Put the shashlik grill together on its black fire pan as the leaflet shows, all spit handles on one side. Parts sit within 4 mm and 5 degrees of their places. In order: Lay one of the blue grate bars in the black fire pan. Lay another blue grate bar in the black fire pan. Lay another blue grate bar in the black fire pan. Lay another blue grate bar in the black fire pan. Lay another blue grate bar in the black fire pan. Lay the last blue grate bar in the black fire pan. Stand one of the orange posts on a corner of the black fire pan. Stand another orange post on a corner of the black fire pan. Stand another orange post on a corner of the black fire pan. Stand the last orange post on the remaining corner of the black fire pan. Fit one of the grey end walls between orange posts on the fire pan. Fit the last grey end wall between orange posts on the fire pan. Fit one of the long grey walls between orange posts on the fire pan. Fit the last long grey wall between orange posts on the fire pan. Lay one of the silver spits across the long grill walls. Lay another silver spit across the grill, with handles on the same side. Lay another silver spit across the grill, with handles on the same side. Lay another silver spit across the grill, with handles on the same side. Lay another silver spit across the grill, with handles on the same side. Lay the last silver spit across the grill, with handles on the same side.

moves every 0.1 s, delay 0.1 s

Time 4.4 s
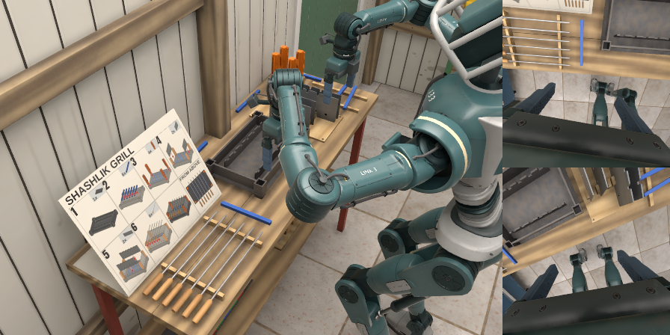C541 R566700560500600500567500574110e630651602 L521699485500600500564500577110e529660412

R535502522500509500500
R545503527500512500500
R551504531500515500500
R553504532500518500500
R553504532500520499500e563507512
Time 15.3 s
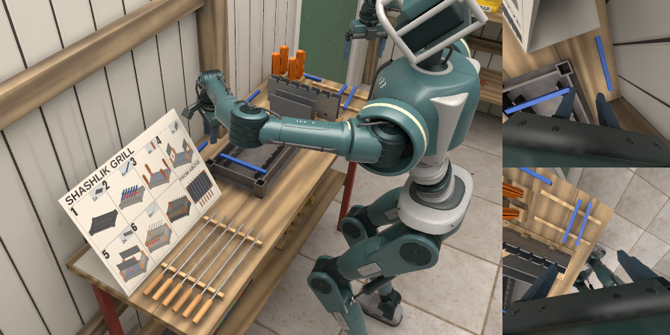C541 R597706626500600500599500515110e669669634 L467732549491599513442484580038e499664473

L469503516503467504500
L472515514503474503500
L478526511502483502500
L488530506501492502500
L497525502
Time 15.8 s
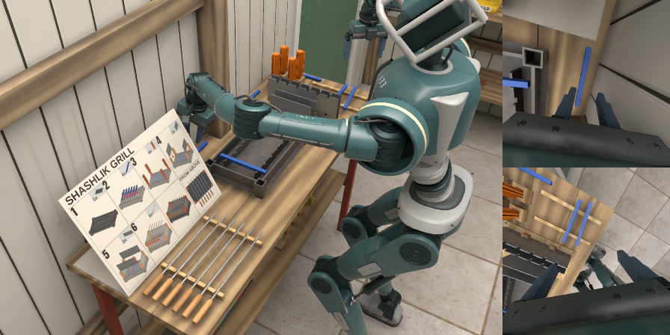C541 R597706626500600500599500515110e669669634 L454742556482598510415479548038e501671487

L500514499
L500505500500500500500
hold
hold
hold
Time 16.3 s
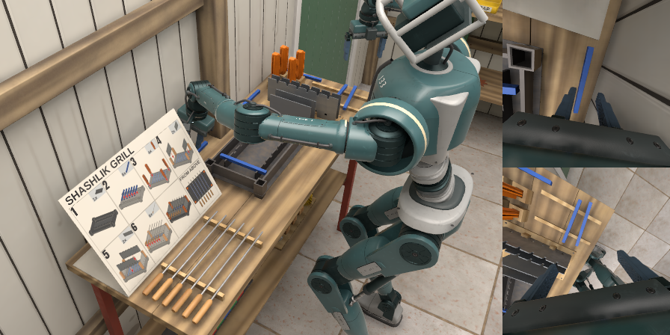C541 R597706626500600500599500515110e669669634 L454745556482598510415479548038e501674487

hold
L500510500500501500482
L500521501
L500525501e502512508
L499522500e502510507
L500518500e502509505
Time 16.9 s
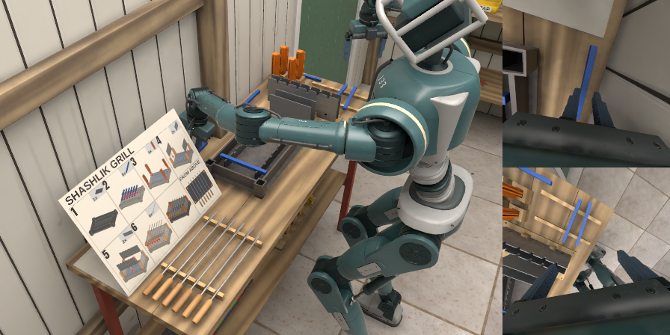C541 R597706626500600500599500515110e669669634 L454754556482598511415479549020e502678489

L500512500
L500506499
hold
hold
hold
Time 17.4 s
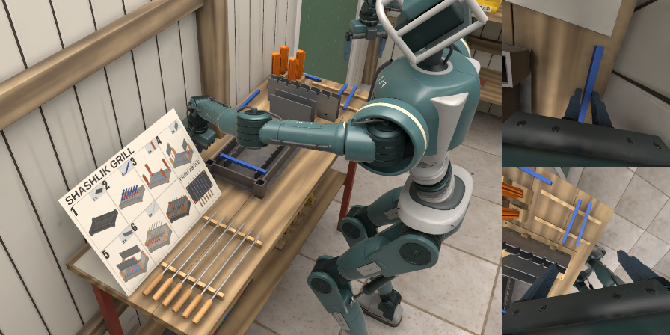C541 R597706626500600500599500515110e669669634 L454758556482598511415479549020e502680490

L500500500499500499481
hold
L500500501500500500500
hold
L500494500
L500480500
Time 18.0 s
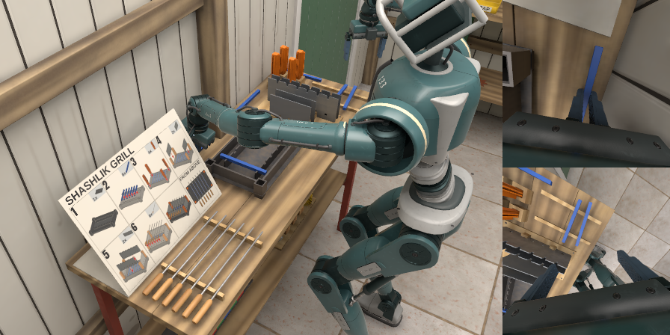C541 R597706626500600500599500515110e669669634 L454758556482598510415480549012e502680490

L499463501
L500449500
L505444498500502500500e496468487
L513447495500505499500e497467481
L526461491499514498500e496475476
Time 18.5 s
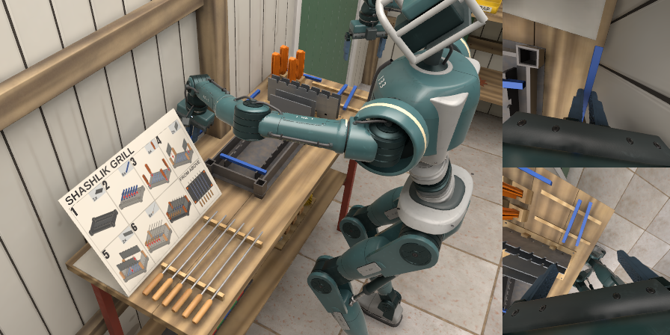C541 R597706626500600500599500515110e669669634 L456735555482598511416479551012e500665483

L539482486497526497500e496486469
L546497484496534496500e497494469
L545501484496536496500e498498475
L545501485495536496500e500497479
L547501485495536497500
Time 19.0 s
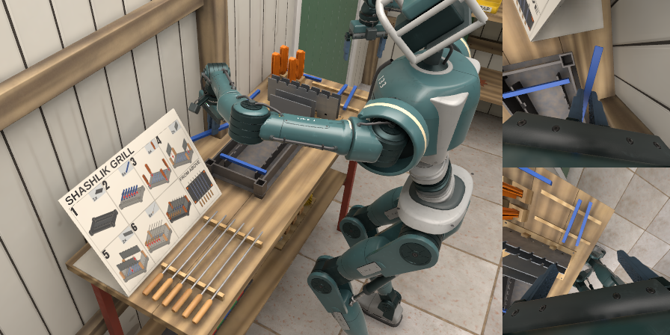C541 R597706626500600500599500515110e669670634 L477727547493599512454487588012e499661468

L543501488495536498500
L533501492494536499500
L523501495494536500500
L518502498495536500500e500498507
L515509499496532500500e500499508
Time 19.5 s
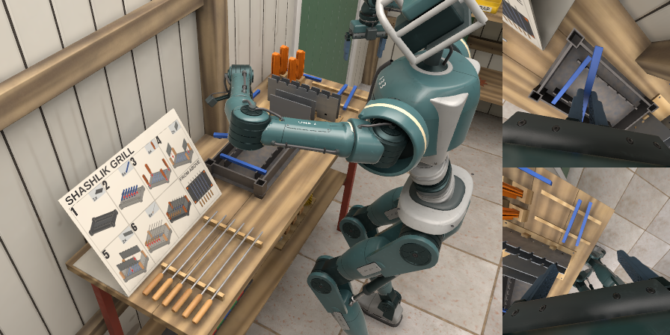C541 R597706627500600500599500515110e669669634 L496727542500600504521496598012e499660467

L514519499496525501500e499507507
L510526499497516501500e499511508
L504526500
L501519500
L500508500
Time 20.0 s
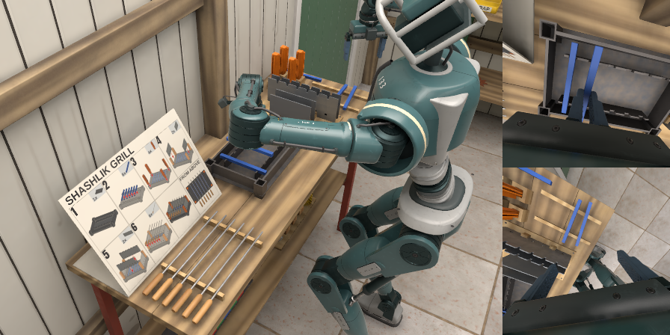C541 R597706626500600500599500515110e669670634 L501739542499600499551501586012e499665470

hold
hold
L500506500501500499500
L501511500
L501511500501499499500
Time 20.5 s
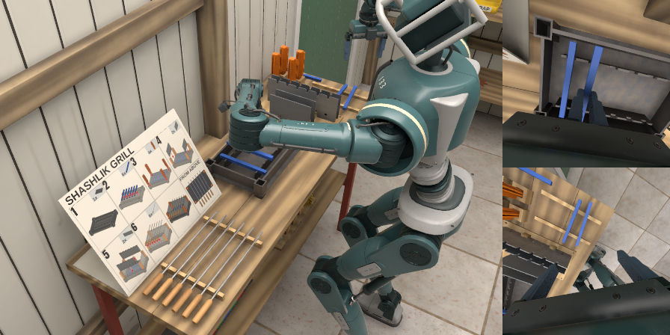C541 R597706626500600500599500515110e669670634 L501742542500600500551500586012e498667470

L501509501
L500508500
L500507500
hold
hold
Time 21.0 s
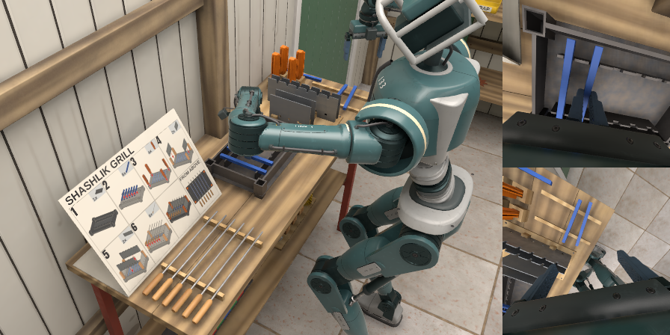C541 R597706626500600500599500515110e669670634 L501747542501600500550499587012e498669470

hold
R500500500500500500460 L500500500500500500526
R500500500500500500460
R500500500500500500460
R500500500500500500460
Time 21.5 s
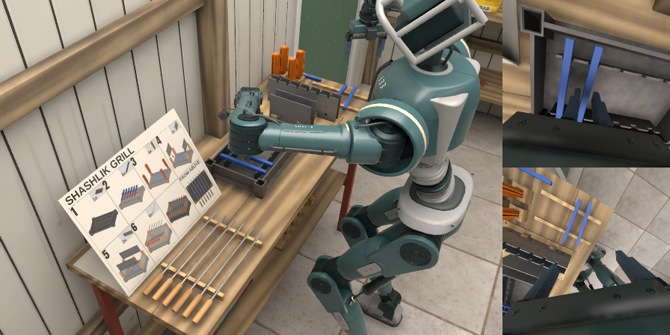C541 R597706626500600500599500515096e669670634 L501747542501600500550499586030e498669470

R500500500500500500460
R500500500500500500460
R500500500500500500464
hold
hold
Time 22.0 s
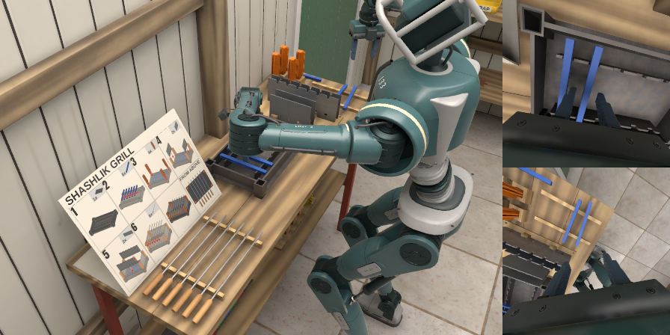C541 R597706626500600500599500515051e669670634 L501747542501600500550499587038e498669470

hold
hold
hold
R498507503500503500500 L500493498
R494519508500508500500 L500482494
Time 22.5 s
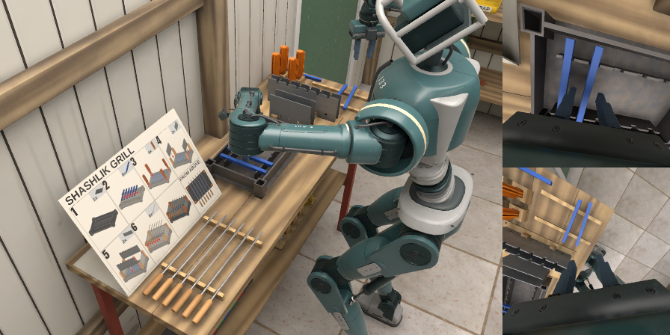C541 R596708627500600500599500514037e669670634 L501746542501600500550499587038e498669469

R488534514500516500500 L501472481
R483547520500526500500 L501467464e503482460
R482554522500532500500 L501468450e508481447
R481556522500534500500 L502470443
R484548520501529501500 L503472440
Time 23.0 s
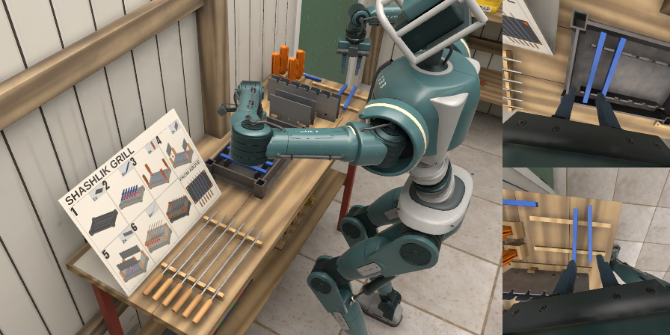C541 R588733637501600499594499466037e662672637 L501729521500600501550499587038e502661446

R488534515501518501500e485501506 L502472440
R493521509500509501500e490500503 L503472440
R497509504e495500502 L503472440
R500502501501501500500 L502474441
L502475444
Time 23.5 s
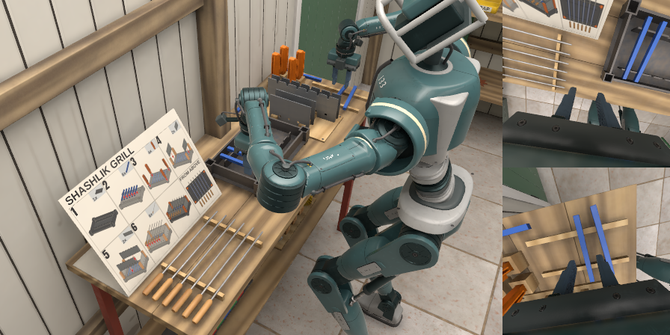C541 R584743642500600500586500450037e658672639 L503714488500600501550499586038e519663415

L502479453
L502484466
L501490480
L500497492
L499500498
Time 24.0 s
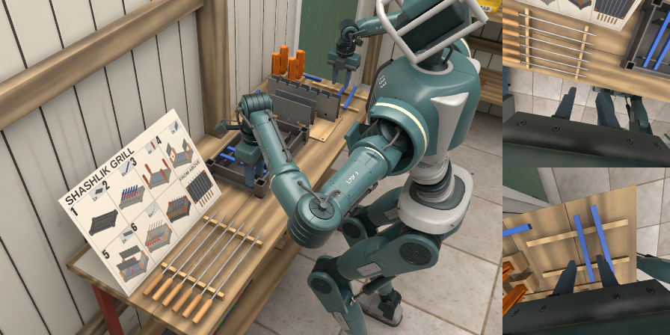C541 R584743642500600500586500450037e658672639 L503706473500600501550500586038e530669404

hold
hold
R499510500499500500485
R498520500
R498523500
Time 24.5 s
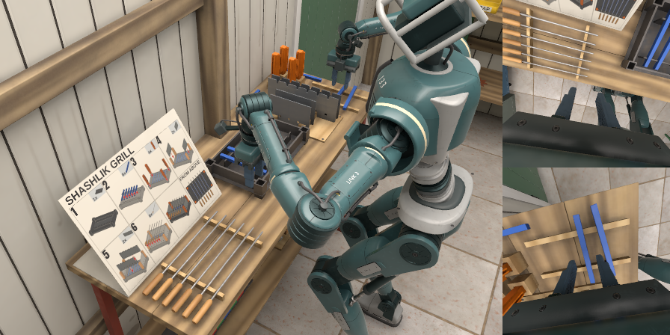C541 R584748642500600500586500450028e657673639 L503706473500600500550500586038e530669404

R499522500
R500517500
R500512500
hold
hold
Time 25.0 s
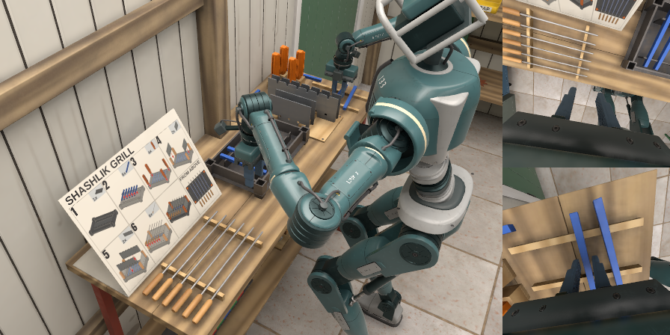C541 R584756642500600499586500450022e654675640 L503706473500600500550500586038e530669404

R500500500
hold
R500500500500500500478
hold
hold
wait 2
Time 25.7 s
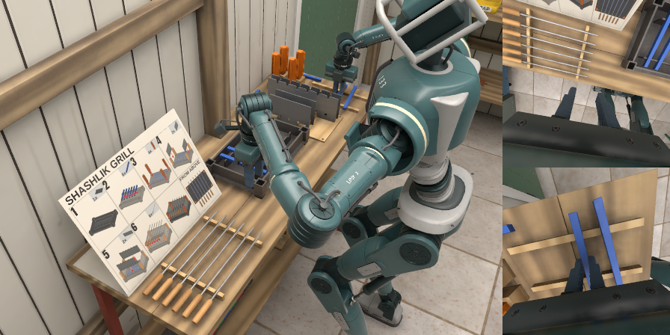C541 R584756642500600500586500450012e654675640 L503706473500600500550500586038e530669404

hold
R500498500
R500487500
R500473500
R500460500
R498450498
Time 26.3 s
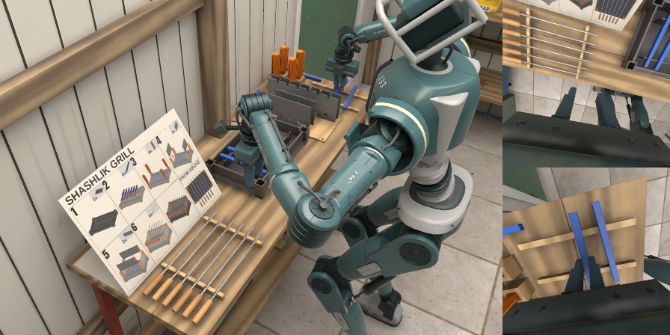C541 R584745642500600500586500450011e657673639 L503706473500600500550500586038e530669404

R491450490500498500500
R482455480500495500500e485489503
R471471468500487500500e470489507
R462486458500480500500e457491508
R458496454500476500500e448492506
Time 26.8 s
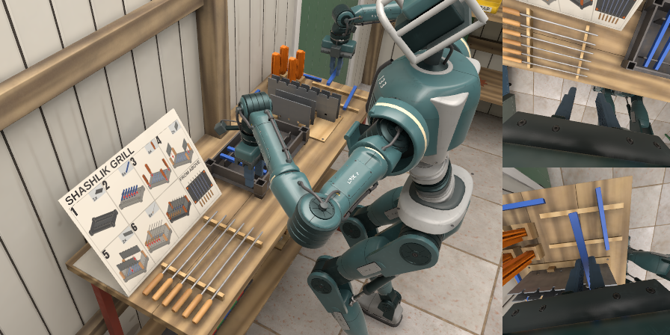C541 R571726628500600500594500467011e646668642 L503706473500600500550500586038e530669404

R458499453500474500500e444493502
R458500453500472500500e443496498
R458500453500470500500e442496493
R457499453500469500500e442496488
R457499453500468501500e442498482
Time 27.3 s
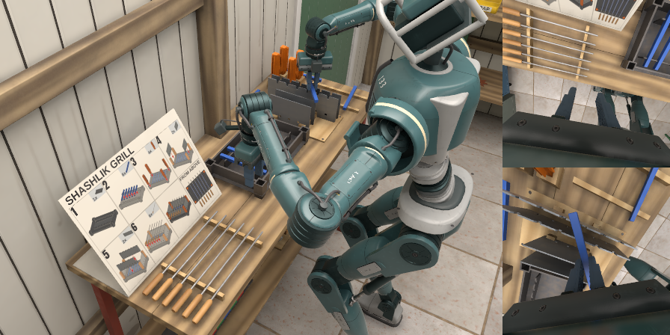C541 R548726602500600500598499521011e613665639 L503706473500600500550500586038e530669404

R458499453499468501500e444499477
R458500453499469500500
R457500453500471500500
R457500453500473501500
R458502454500475501500
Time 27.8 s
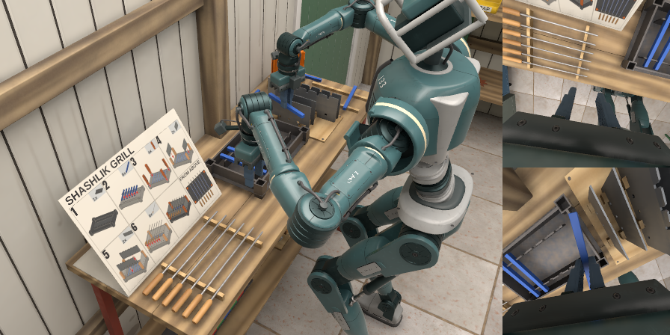C541 R524726576501600500571500571011e583665622 L503707473500600500550500586038e530669404

R460507457500478501500
R468519465500485501500
R477530475500492501500
R488531488
R495525498
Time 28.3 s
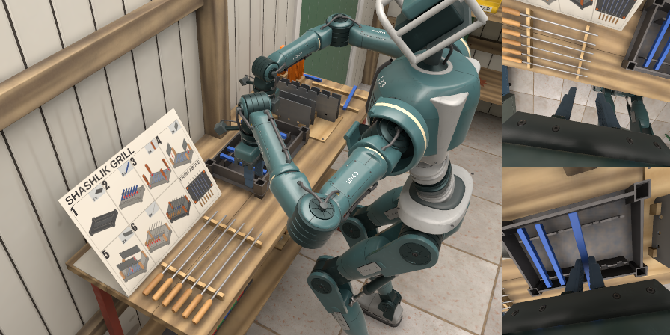C541 R510737559500600500551500586011e569673605 L503707473500600500550500586038e530669404

R499514501
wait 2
R500499501
R500499501
hold
R500503500
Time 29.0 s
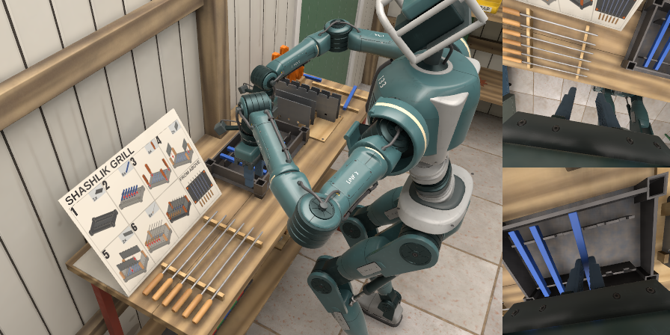C541 R509741559500600500551500586011e569675604 L503707473500600500550500586038e530669404

R501509500500499499500
R501512500
R500510501
R500508501
R500507500
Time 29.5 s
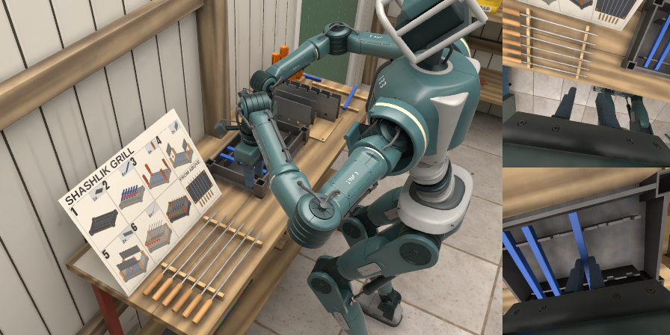C541 R510746559500600500550500586011e568677604 L503706473500600500550500586038e530669404

R500505500
R500502500
hold
hold
R500500500499500500527
hold
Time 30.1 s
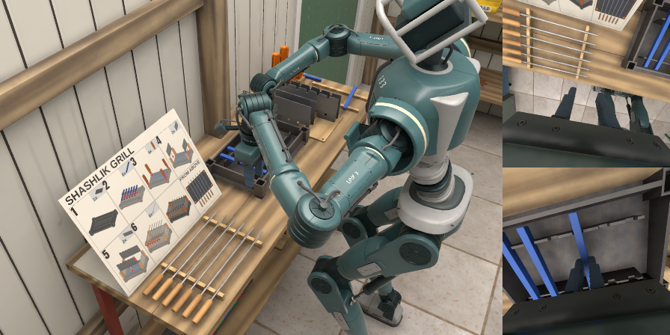C541 R510748559500600500550500586012e568678604 L503707473500600500550500586038e530669404

hold
hold
hold
hold
R500493500
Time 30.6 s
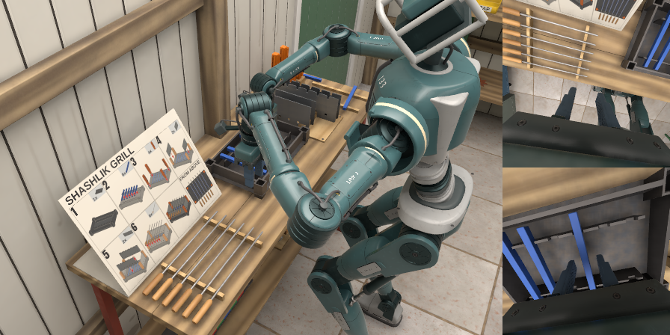C541 R510747559500600499550501586038e568678604 L503706473500600500550500586038e530669404

R500481500
R502468502
R507457506
R516457515500504500500
R529468527500511500500
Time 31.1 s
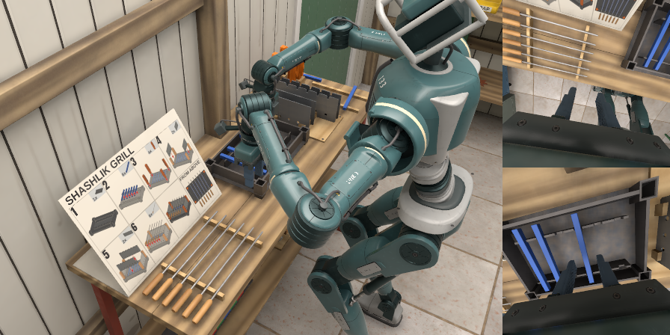C541 R512732561500600499551501586038e572669609 L503707473500600500550500586038e530669404

R540482536500517500500e535484540
R545493541500520499500
R546499543500522499500
R547501543500525499500
R548501543500527499500
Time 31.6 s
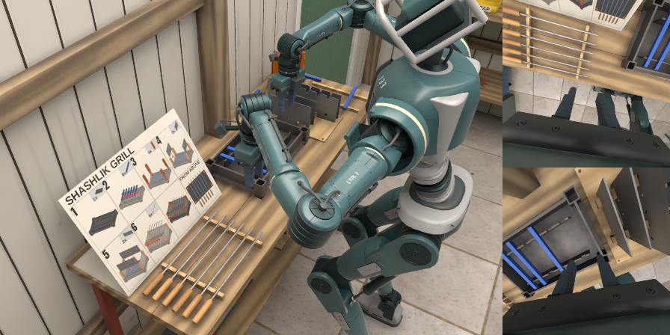C541 R534725582500600499578501563038e596665631 L503707473500600500550500586038e530669404

R547501544500528499500
R547501544500529500500
R547501543501529500500e564499516
R547501543501528499500
R546501543500527499500
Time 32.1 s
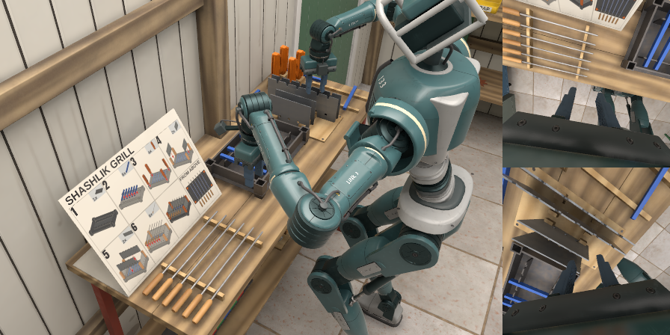C541 R560725606499600500599501514038e630665642 L503706473500600500550500586038e530669404

R546501543500525499500
R546500543500524499500
R545504541500522500500
R544510540500520500500
R536521533500515499500
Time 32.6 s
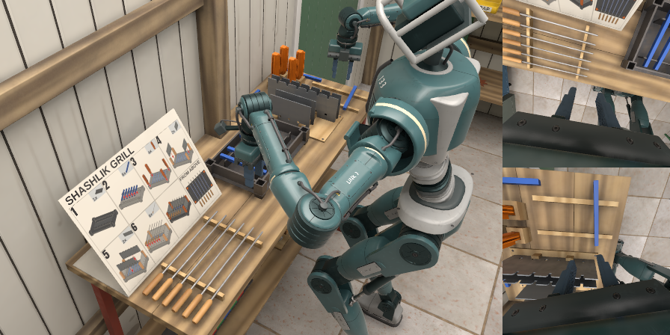C541 R585726629499600499595501469038e663670637 L503706473500600500550500586038e530669404

R523534522501507499500
R512537511
R505530505500500500500
R501519501
R499508500
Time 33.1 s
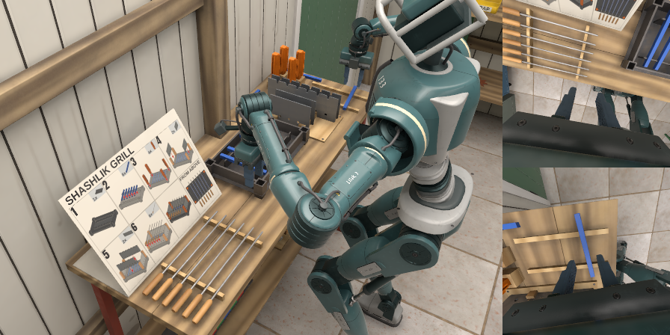C541 R595742638500600499591500459038e669673635 L503706473500600500550500586038e530669404

hold
hold
hold
R500510500501500500484
R501520501
R501523501
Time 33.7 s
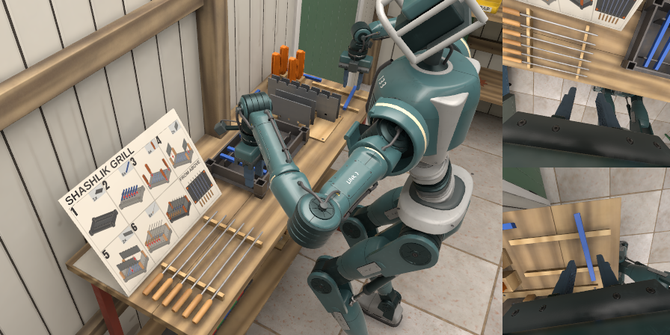C541 R594746638499600500591501460032e668673635 L503706473500600500550500586038e530669404

R500521501
R500517500
R500512500
R500506500
hold
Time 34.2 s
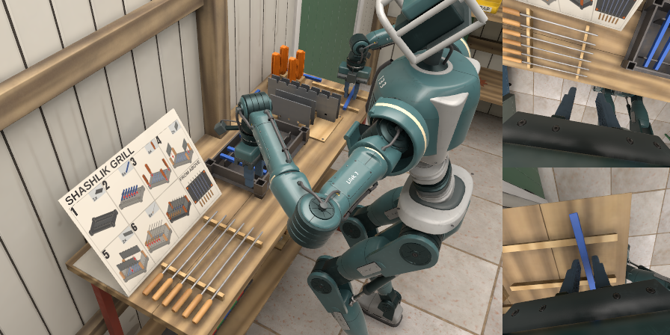C541 R595756638500600500591501459022e665674636 L503706473500600500550500586038e530669404

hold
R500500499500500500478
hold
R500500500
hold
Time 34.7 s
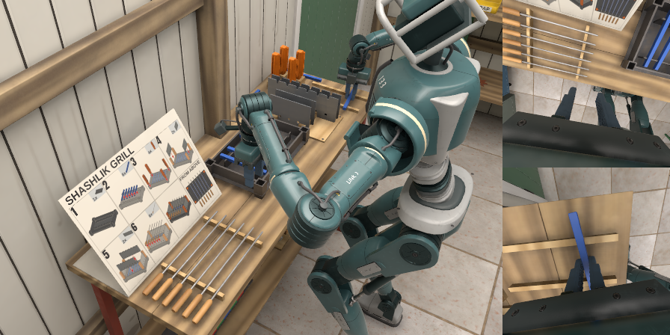C541 R595756638500600501591501459012e665674636 L503706473500600500550500586038e530669404

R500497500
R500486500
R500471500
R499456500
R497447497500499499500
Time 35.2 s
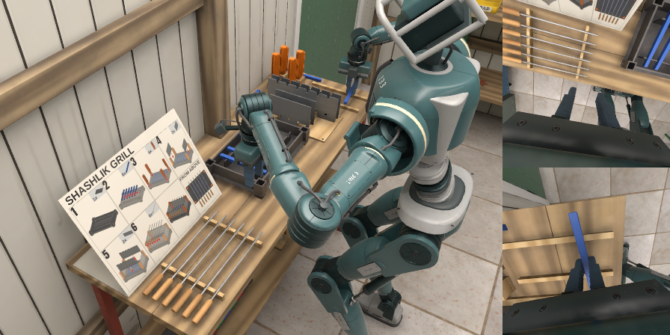C541 R594744638499600501591501459012e668673635 L503706473500600500550500586038e530669404

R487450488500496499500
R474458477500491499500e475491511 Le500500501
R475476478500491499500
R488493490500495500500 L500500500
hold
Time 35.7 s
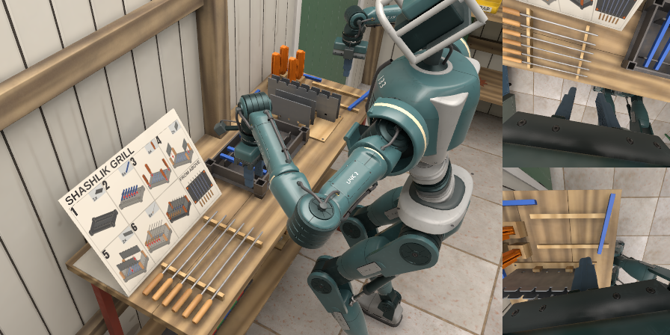C541 R585726630500600501595500470000e660670638 L503707472500600500550500586038e530669404

R501501500
hold
R501501500500501500522
R509509503500505500500
R519520505500510500500
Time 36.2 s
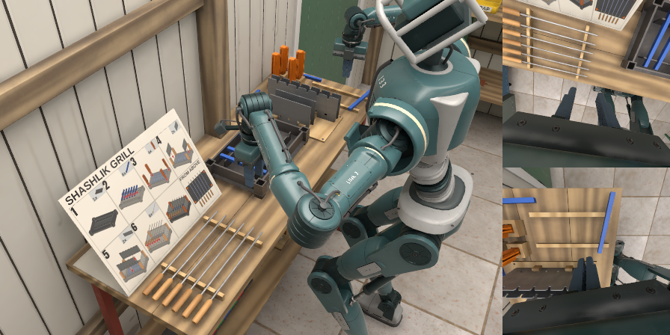C541 R587728630500600501594500467012e662670637 L503706473500600500550500586038e530669404

R529532507500518500500
R535538508499524500500
R530532506499520500500
R520521504500512500500
R511518502500506500500
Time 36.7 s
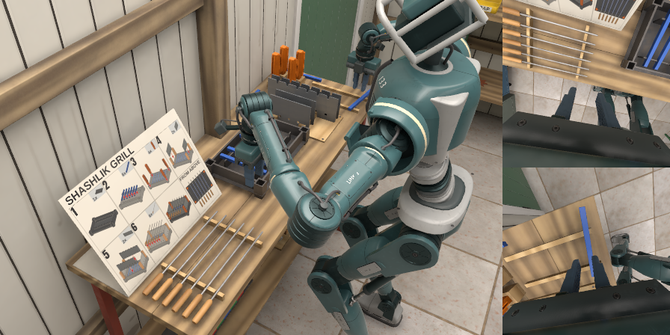C541 R602744634500600500579500438022e676673631 L503706473500600500550500586038e530669404

R506520501
R502520501500501500500
R500518500
R500515500
R500510500
